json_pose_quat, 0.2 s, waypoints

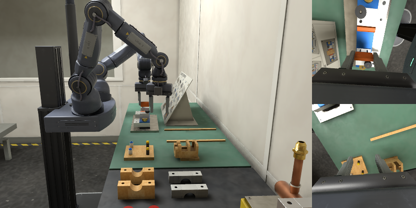R 418 -298 161, 0 0 -100, 97 -22 0, 60. L 351 24 117, 0 0 -100, -100 2 0, 48. Base. Camera 357 -1364 449, 4 97 -24, 100 -4 0
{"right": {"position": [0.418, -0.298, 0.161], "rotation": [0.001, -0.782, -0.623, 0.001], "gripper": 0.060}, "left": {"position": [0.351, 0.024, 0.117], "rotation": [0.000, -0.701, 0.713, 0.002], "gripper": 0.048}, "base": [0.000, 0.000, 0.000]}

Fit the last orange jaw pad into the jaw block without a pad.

{"right": {"position": [0.418, -0.297, 0.161]}, "left": {"position": [0.352, 0.022, 0.101], "rotation": [-0.001, -0.701, 0.713, 0.000], "gripper": 0.038}}
